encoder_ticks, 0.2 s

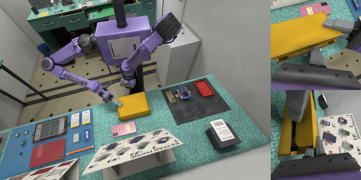R joints 50 75 91 137 -15 16 -8, 409 -81 100, 55 75 -38, 45 12 89, 8. L joints 130 -2 53 134 44 59 112, 337 -30 92, 49 -18 -85, -34 -94 1, 0. Torso joints 794. Base. Camera 806 66 821, -57 -4 -82, 7 99 -10
2622,2896,3081,3602,1881,2232,1961,8,3523,2020,2654,3568,2550,2714,3325,0,794,0,0,2048

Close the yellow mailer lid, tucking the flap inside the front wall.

2421,2886,3230,3590,1619,2218,2105,0,3505,2005,2643,3560,2525,2719,3342,0,794,0,0,2048
